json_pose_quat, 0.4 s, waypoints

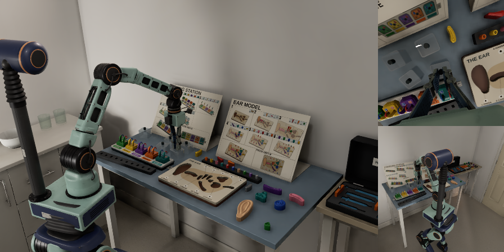R 522 -178 71, 0 0 -100, -36 -93 0, 13. Base. Camera -1003 -1048 935, 81 42 -40, 44 -90 -5
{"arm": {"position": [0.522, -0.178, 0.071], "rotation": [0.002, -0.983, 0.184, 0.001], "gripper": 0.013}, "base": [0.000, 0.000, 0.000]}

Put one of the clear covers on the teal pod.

{"arm": {"position": [0.504, -0.171, 0.146], "rotation": [0.001, -0.985, 0.171, 0.000], "gripper": 0.000}}
